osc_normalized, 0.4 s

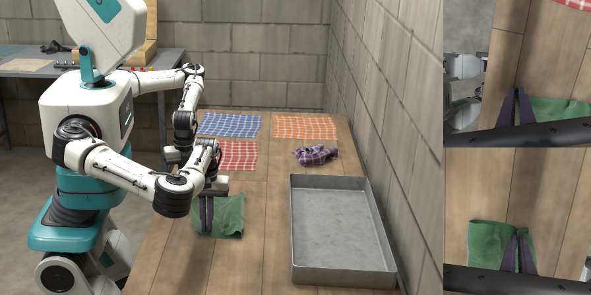R 377 -100 14, 0 0 -100, -100 9 0, 6. L 299 114 14, 0 0 -100, 97 25 0, 9. Base. Camera 432 -1441 876, -1 91 -41, 100 1 0

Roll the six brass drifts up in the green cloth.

[0.000, 0.000, 0.000, 0.003, 0.004, 0.001, 0.95, 0.000, 0.000, 0.000, 0.000, 0.000, 0.000, 0.86, 0.000, 0.000, 0.000]
